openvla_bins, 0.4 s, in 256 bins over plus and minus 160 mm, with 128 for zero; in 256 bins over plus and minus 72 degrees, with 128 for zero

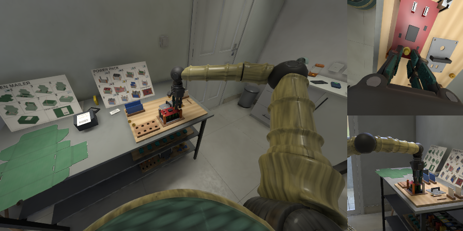R 24 -72 828, 0 74 67, -48 -59 65, 22. Camera 617, 0 -74 -67

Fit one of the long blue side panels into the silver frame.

116 113 115 128 128 128 49
